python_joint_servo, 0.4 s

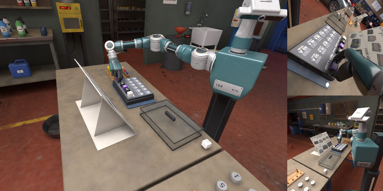R joints 72 102 -83 60 134 -95 -111, 261 -633 61, 2 0 -100, 39 92 1, 22, tips 15 27 124, 24 64 125, 6 64 125, -10 43 56, -22 42 51. Torso joints 636. Base. Camera 920 117 545, -67 -52 -53, -64 77 5
arm.servo_j([1.254, 1.779, -1.453, 1.040, 2.338, -1.660, -1.940])
arm.gripper.move(0.022)
arm.move_thumb(0.015, 0.027, 0.124)
arm.move_index(0.024, 0.064, 0.125)
arm.move_middle(0.006, 0.064, 0.125)
arm.move_ring(-0.010, 0.043, 0.056)
arm.move_little(-0.022, 0.042, 0.051)
torso.move(0.636)
base.move(0.000, 0.000, 0.000)

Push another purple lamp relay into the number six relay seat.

arm.servo_j([1.253, 1.783, -1.452, 1.051, 2.334, -1.659, -1.934])
arm.gripper.move(0.027)
arm.move_thumb(0.015, 0.024, 0.124)
arm.move_index(0.024, 0.067, 0.125)
arm.move_middle(0.006, 0.067, 0.125)
arm.move_ring(-0.010, 0.043, 0.055)
